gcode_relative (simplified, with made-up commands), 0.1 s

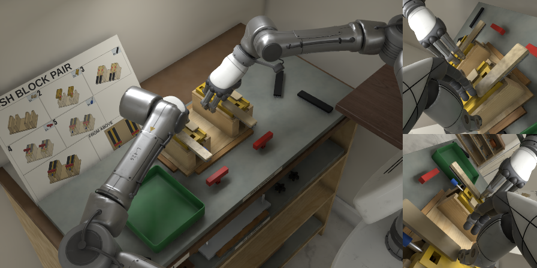R 677 -203 145, 30 -1 -95, 2 100 0, 35, tips 14 25 134, 25 76 135, 7 76 135, -11 43 72. L 692 -32 147, 30 -1 -95, 2 100 0, 34, tips 14 -25 134, 25 -76 135, 7 -76 136, -11 -44 71. Base. Camera -17 533 1127, 48 -47 -74, -70 -71 -1

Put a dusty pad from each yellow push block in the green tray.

T1 G91 G1 X-8.8 Y-2.7 Z2.4 A0.0 B2.2 C0.1 S34.7
T2 G91 G1 X-5.5 Y-0.9 Z2.2 A-0.3 B1.4 C0.0 S35.2
